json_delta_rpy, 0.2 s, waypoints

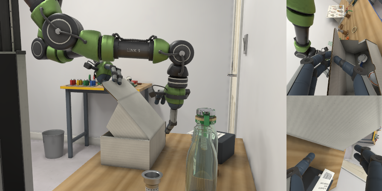R 563 5 148, -39 57 -72, -36 63 69, 100, tips 0 -59 145, 12 58 147, -12 58 147. L 389 3 252, 65 -71 -27, -39 0 -92, 0, tips 0 6 144, 12 -11 146, -12 -6 146. Base. Camera 736 -912 362, -26 95 -16, 97 26 0

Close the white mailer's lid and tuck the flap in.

{"right": {"position": {"x": -0.8, "y": 1.0, "z": -1.8}, "grip": 0.80, "thumb": {"thumb_x": 0.0, "thumb_y": -0.2, "thumb_z": 0.0}, "index": {"index_x": 0.0, "index_y": 0.3, "index_z": -0.1}, "middle": {"middle_x": 0.0, "middle_y": 0.4, "middle_z": -0.1}}, "left": {"position": {"x": -7.0, "y": 0.3, "z": -21.5}, "rotation": {"roll": 0.1, "pitch": -8.5, "yaw": 0.0}, "thumb": {"thumb_x": 0.0, "thumb_y": -18.4, "thumb_z": -10.7}, "index": {"index_x": 0.0, "index_y": 15.3, "index_z": -6.4}, "middle": {"middle_x": 0.0, "middle_y": 17.4, "middle_z": -8.5}}, "base": {"forward": 0.2, "left": -0.1, "turn_left": 0.0}}
